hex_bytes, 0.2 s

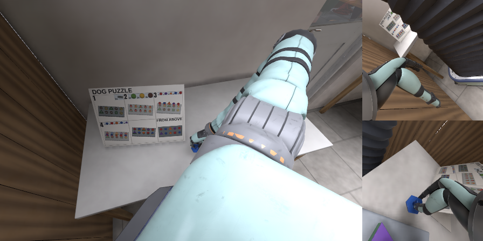R 87 631 324, 0 100 1, -100 0 -4, 5, tips 13 26 104, 13 50 105, 6 37 56. L -240 661 -310, 0 100 0, 5 0 -100, 81, tips 13 10 103, 18 -89 104, 3 -90 105. Base. Head -55 52. Camera 1475, 2 80 60, 100 -3 0

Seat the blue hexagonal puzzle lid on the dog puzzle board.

7786206D18077F58E0FFF8008008008008008008018017EE800800800800800800000800800800800800800800800800800800800800800
